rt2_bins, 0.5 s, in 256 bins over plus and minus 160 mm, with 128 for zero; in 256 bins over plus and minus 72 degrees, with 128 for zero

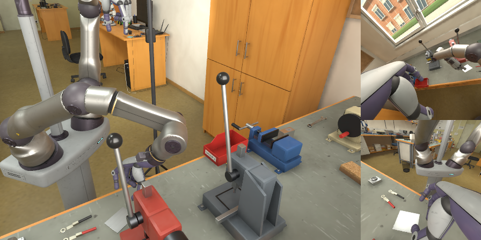R 486 -274 86, -12 -44 -89, -90 43 -9, 35, tips 17 12 127, 26 90 129, 5 37 99, -11 31 88. L 315 61 510, 0 0 -100, -98 22 0, 42, tips 17 -7 137, 26 -95 138, 5 -36 98, -11 -31 88. Camera 823 -764 677, -27 82 -50, 95 32 1

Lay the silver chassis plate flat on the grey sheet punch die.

0 127 120 97 130 130 130 172 128 128 128 128 128 128 128 128 128 128 128 128 128 128 128 128 128 128 153 128 128 128 128 128 128 128 128 128 128 128 128
